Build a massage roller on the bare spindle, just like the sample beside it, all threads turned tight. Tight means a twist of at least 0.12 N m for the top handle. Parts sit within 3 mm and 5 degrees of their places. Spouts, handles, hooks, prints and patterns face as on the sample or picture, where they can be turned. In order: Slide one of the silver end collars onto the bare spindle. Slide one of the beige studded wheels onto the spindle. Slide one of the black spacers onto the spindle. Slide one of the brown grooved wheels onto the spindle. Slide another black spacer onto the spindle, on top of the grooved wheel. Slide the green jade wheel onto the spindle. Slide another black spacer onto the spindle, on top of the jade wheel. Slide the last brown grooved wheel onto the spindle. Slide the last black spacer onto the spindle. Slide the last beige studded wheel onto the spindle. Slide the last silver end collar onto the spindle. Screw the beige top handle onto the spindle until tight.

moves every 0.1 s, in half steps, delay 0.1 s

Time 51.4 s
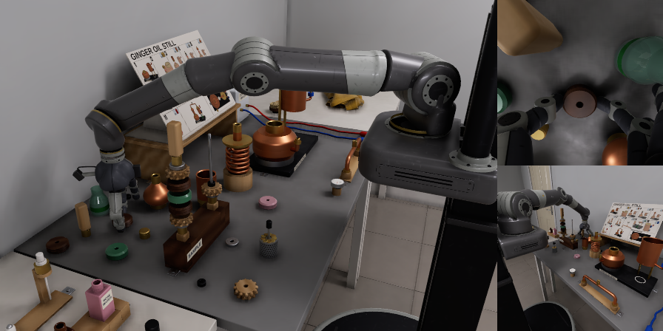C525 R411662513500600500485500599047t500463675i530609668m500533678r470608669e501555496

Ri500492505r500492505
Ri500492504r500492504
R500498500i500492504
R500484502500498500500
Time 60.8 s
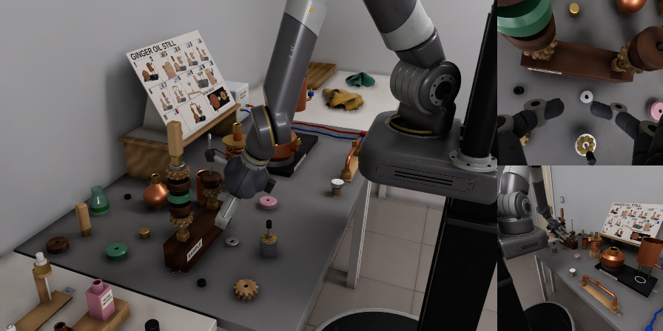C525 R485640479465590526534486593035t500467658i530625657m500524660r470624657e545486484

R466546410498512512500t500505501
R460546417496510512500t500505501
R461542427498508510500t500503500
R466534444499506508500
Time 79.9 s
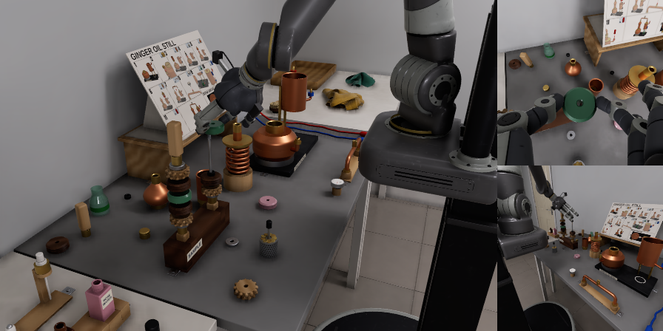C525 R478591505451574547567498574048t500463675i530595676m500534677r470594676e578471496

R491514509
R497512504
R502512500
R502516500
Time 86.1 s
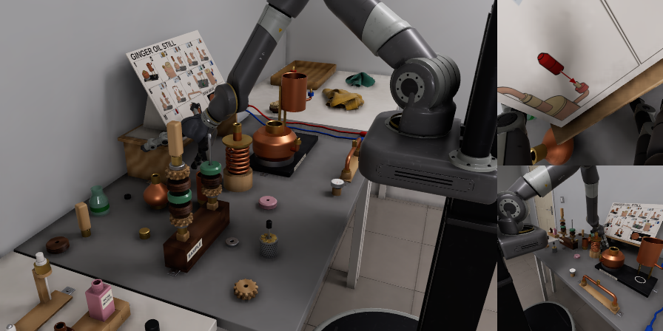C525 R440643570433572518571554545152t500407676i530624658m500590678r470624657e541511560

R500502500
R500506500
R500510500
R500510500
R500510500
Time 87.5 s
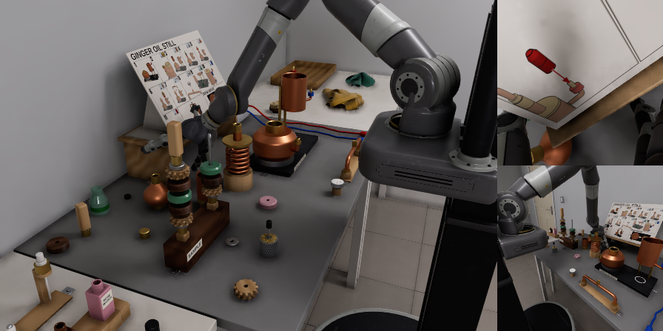C525 R440644570433572518571554544152t500407676i530624658m500590678r470625657e541512561

R501504496
R500504490498496500500
R499504482496494497500
R500504476497492495500
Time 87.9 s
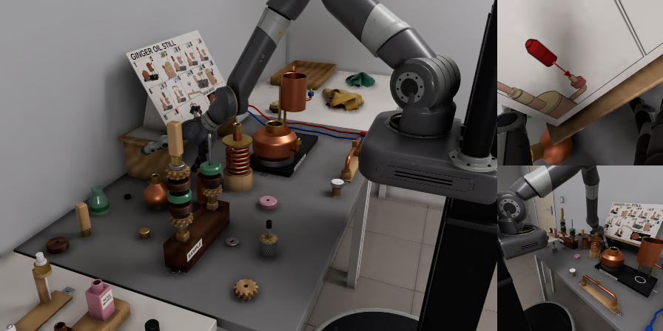C525 R440645569433573517571554545152t500407676i530624658m500590678r470625657e541513561

R500504472494488497500
R502502472492488497500
R506502477492488497500
R504502476494486499500
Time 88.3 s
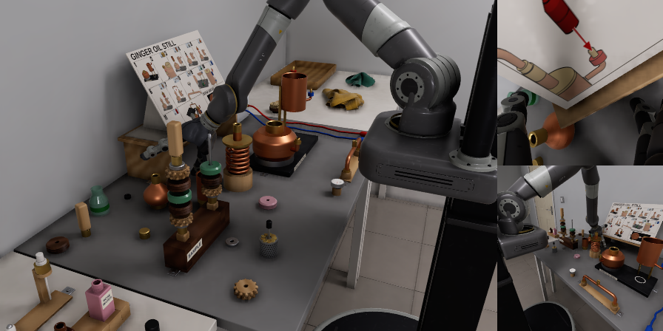C525 R440645562435576508569553549152t500407676i530624658m500590678r470625657e541512561

R505500479494486499500
R507500479492488499500
R508500477492488499500
R510500477494488499500
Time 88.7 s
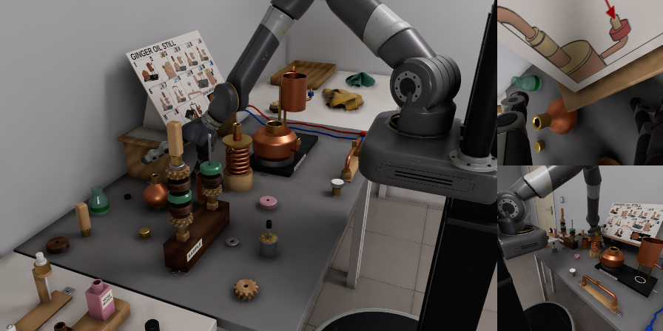C525 R442646557437577499565554553152t500407676i530624658m500590678r470625657e545513565

R510502477492488499500
R512502474492488497500
R515502472492488497500
R517502468493492495500
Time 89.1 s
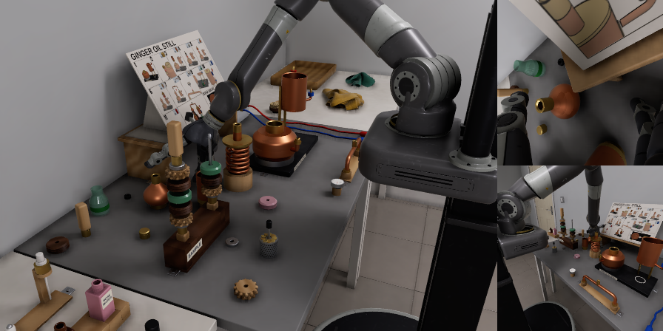C525 R445646551439579489561555557152t500407676i530624658m500590678r470625657e548514568

R521504469495496493500
R521508467497496491500
R525508470497494491500
R524506473497492491500
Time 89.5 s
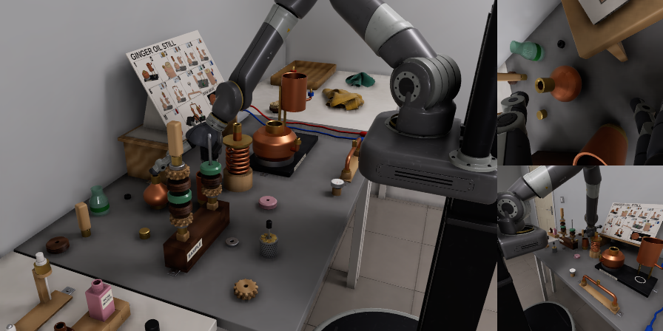C525 R450647544445582484562553558152t500407676i530624658m500590678r470625657e547513567

R523506479497490493500
R521506481499488494500
R519504483499486496500
R517504484497486495500
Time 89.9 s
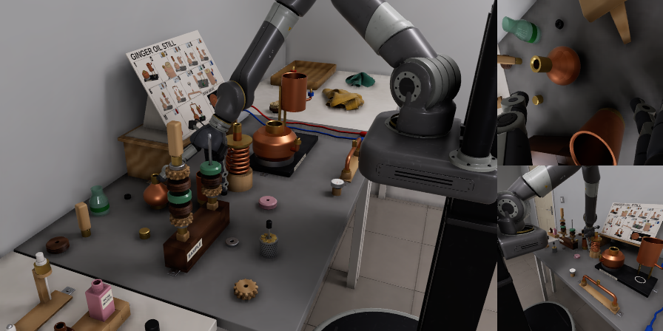C525 R455648540450584480560550562152t500407676i530624658m500590678r470625657e547511565

R518502487497486495500
R516502486498486498500
R517502484498486498500
R516502486499488496500
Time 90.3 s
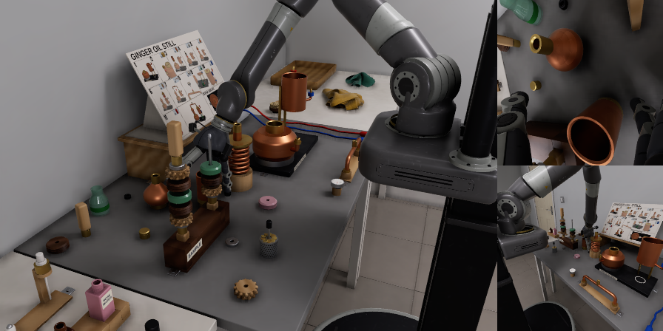C525 R459649536456586473554549568152t500407676i530624658m500590678r470625657e549511567

R518502489497488495500
R518502487497486495500
R518502487497486495500
R519502485497488495500
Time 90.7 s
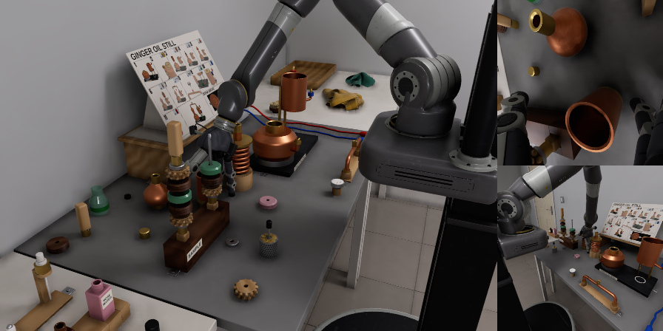C525 R463649533462587467549549573152t500407676i530624658m500590678r470625657e550512568

R519500485495488495500e510510516
R521498483493490495500
R521498485491494494500
R515498484488498496500
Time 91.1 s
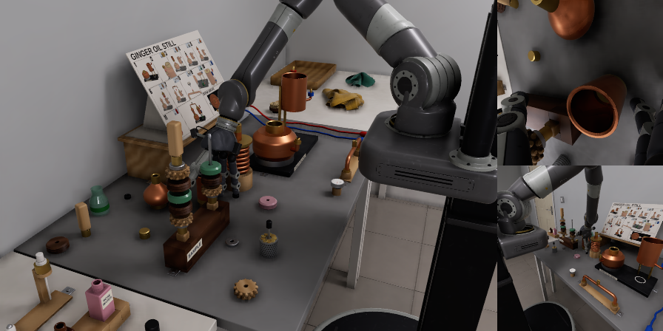C525 R467649530467587462545549574152t500407676i530624658m500590678r470625657e551513570

R508496489490504498500
R505496495492508499500
R501496496494506499500
R500486498
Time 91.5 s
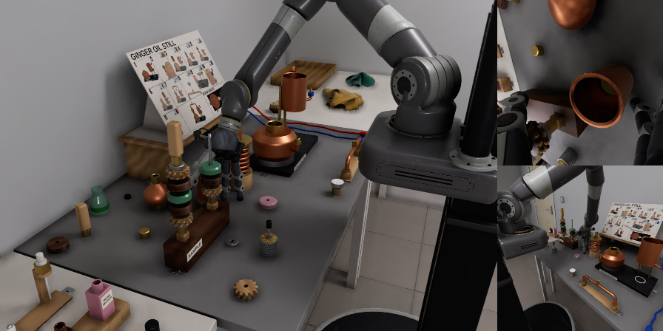C525 R470649527468584456548554569152t500407676i530624658m500590678r470625657e554515573

R502476500
R502470500
R502470498
R500482498
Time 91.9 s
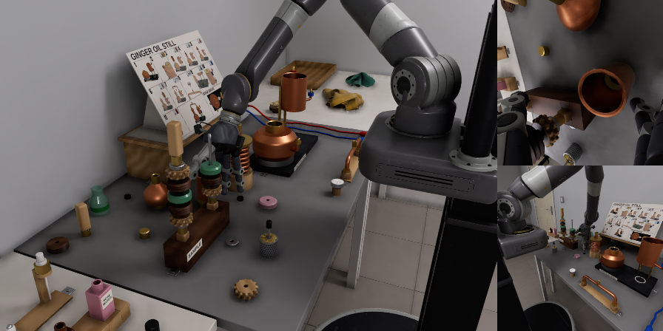C525 R470643527468584456548554569152t500407676i530624658m500590678r470625657e556512572

R500494500
R500500500
hold
R500498500500502500500t500504500m500496500
R500494500502506500500t500512500m500488500
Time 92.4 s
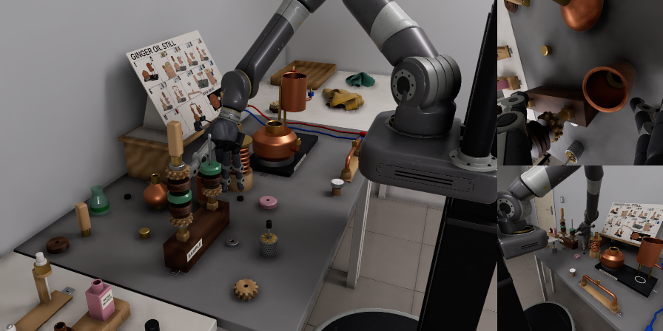C525 R470642527468584456548554569152t500408676i530624658m500590678r470625657e557510571

R500488498504510501500m500489500
R501484496506514501500t500510499m500490499
R501482496506518501500t500508499m500490499
R503480496506520501500t500507500m500489500
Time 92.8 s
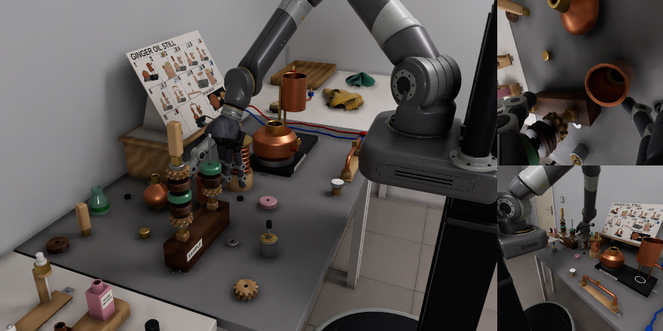C525 R470639526464585462554552566131t500421676i530624658m500575678r470625657e558506568

R505480497508518501500t500507500m500488500
R505480497510518502500t500507500m500488500
R504482499508518499500t500507500m500488500
R506482499508518499500t500508499m500488500
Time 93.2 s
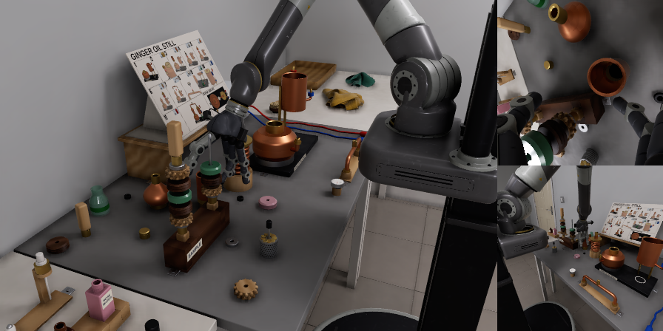C525 R471634526458587473563549560108t500429676i530624658m500560678r470625657e558497559

R508482499510518502500t500508500m500488500
R510484502510518502500t500509500m500488495
R512486502510516502500t500509500m500488489
R514486504512516502500t500510499m500487483
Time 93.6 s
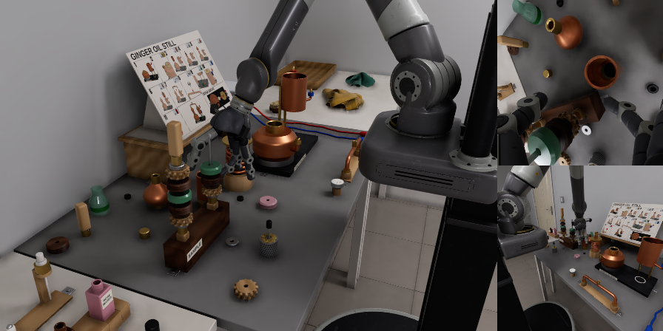C525 R473631527454588485571546554083t500438676i530624658m500544675r470625657e558489548

R515486504512516502500t500510500m500489488
R517488505514516502500t500510499m500490493
R520490511514516500500t500512491m500490498
R526490516516514499500t500512487m500494499
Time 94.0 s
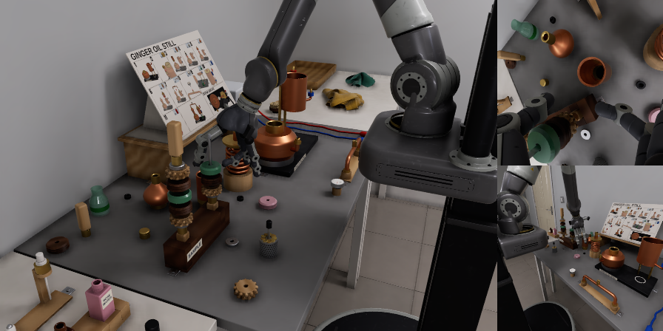C525 R476628528452588499576543549057t500450675i530624658m500530660r470625657e559482535

R531492521516510499500t500512484m500496500
R536496528517506497500t500511489
R539504535519502493500t500508494
R540512531518498489500t500506499
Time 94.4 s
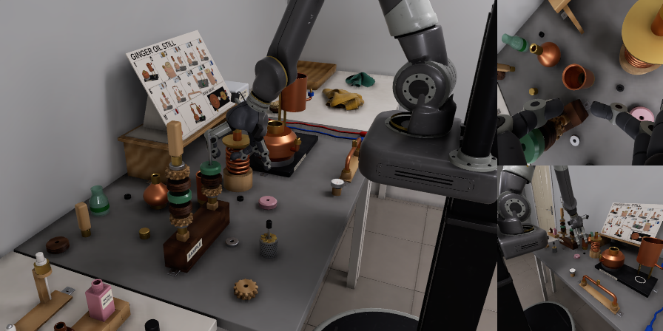C525 R483626534453588512580536548035t500466658i530624658m500524660r470625657e560478522

R536516526516494486500t500505501
R533524519514492486500t500502501
R529530511512492486500t500504500
R524534504513494484500
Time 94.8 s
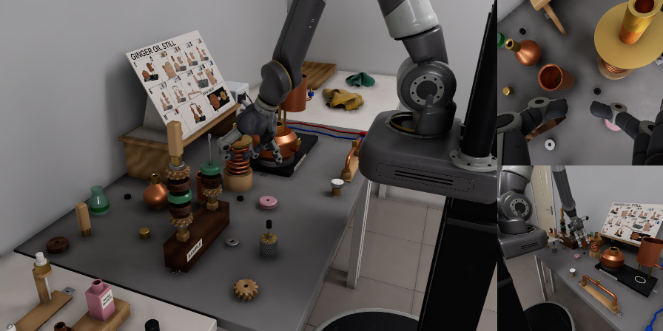C525 R491630539460589520580524555030t500471658i530624658m500524660r470625657e557478514

R520536499514494486500e452522442
R514540498516492488500e448528445
R512546500516494488500e441536452
R503552505518496491500
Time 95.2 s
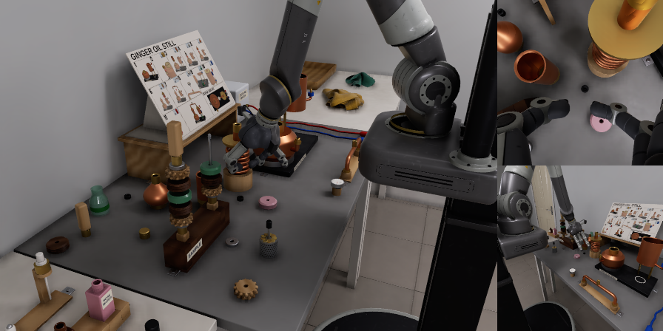C525 R495638540468591527578509561028t500473658i530624658m500524660r470625657e548482504

R496554512517494493500
R491554517517494495500
R484550522514496498500
R485538520512498500500
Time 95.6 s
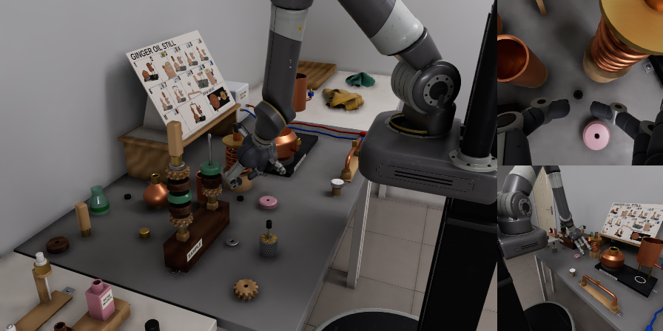C525 R494651543472588539576496565027t500474658i530624658m500524660r470625657e533493497

R488524514508498501500
R495512507
hold
hold
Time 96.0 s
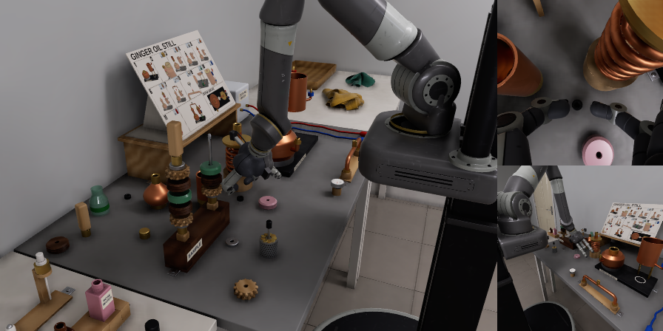C525 R492656546471586543575493566027t500474658i530624658m500524660r470625657e526501496

hold
R502512500
R504524501502500498500
R502532500
R500534498
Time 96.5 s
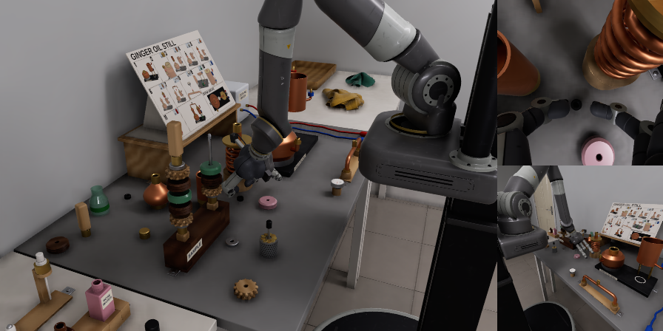C525 R492658546471585543575492566027t500474658i530624658m500524660r470625657e524503496

R500526500
R500518502t500503500m500496500
R502514500t500504500m500495500
R502510500m500495500
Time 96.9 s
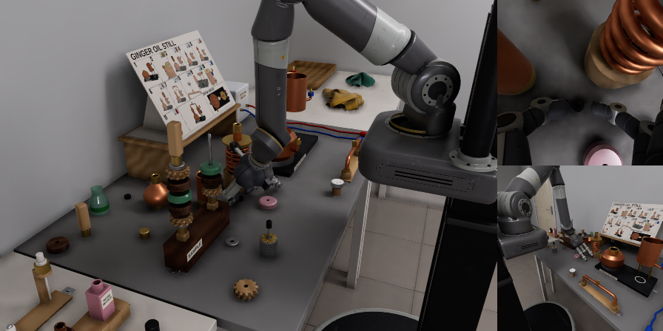C525 R492664546471585544575492566026t500474658i530624658m500523660r470625657e519508497

R500504500t500504500m500495500
Rm500495500
Rt500503500m500495500
Rt500504500m500495500
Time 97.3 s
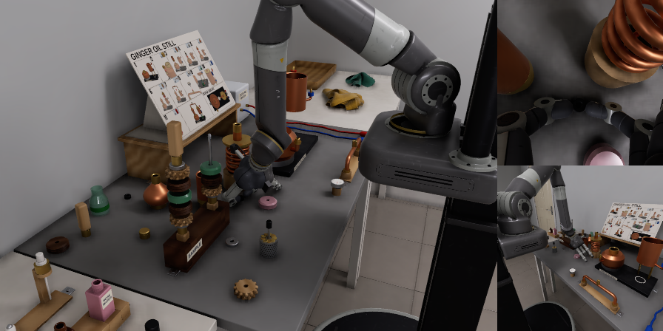C525 R492666546471585544575492566017t500478658i530624658m500518660r470625657e518510498

Rt500500499m500499499
Rt500501498i500499501m500496497r500497503
R500502500t500502498i500496503m500495497r500493506
Rt500503499i500493506r500493506
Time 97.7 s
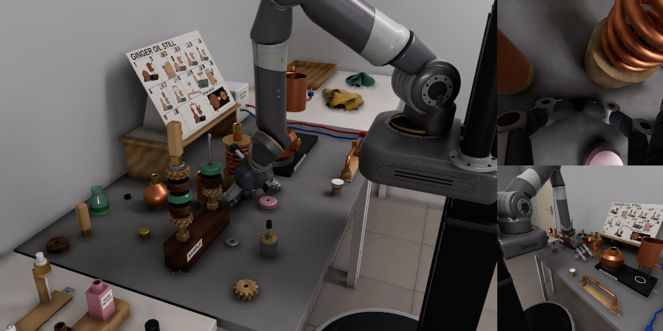C525 R492666546471585543575492566013t500479658i530623658m500515660r470624657e518509498

Ri500494505m500496499r500493506
Ri500493506m500495498r500492506
Ri500495504
hold
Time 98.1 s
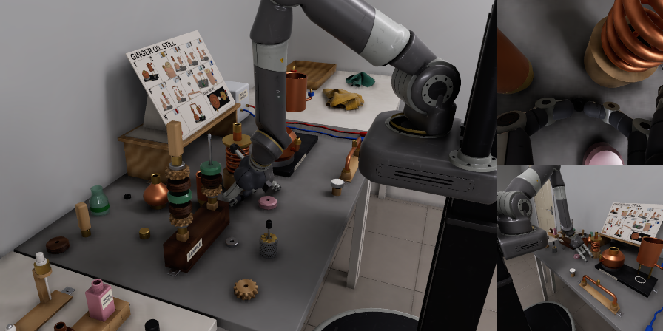C525 R493665546472585544575491566013t500479658i530616664m500515660r470620661e518510497

R498500500r500492506
R498486498i500501499
R501468496r500492506
R506444489498500500500t500504498i500500499m500494497r500493505
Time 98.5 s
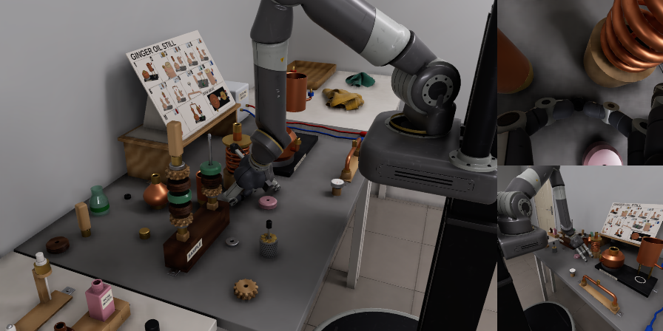C525 R493665546472585544575491566012t500479658i530613667m500515660r470618663e519508497

R509422483496498499500i500500499m500496498r500494504
R512406476496494497500t500503499i500503498
R510404473497492495500t500504498i500504497m500495498
R504416474496488497500i500504497r500497502
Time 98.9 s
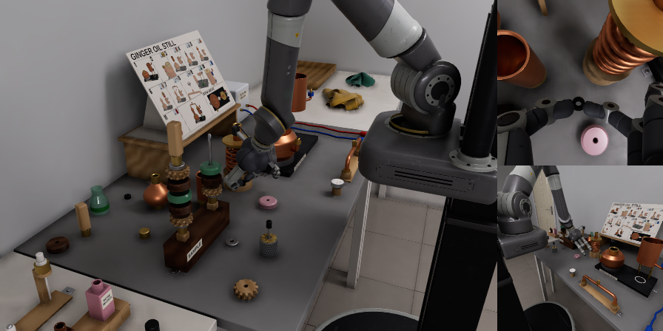C525 R494651543471586542574492567012t500479658i530608670m500514660r470608670e533494492

R499432480498486498500i500499500m500494497r500496502e573454473
R499440484498486498500t500505498i500495503m500493497r500496502e566466468
R491438480498478498500t500505497i500493504m500492496r500496502
R483434479500468498500i500492505r500495503
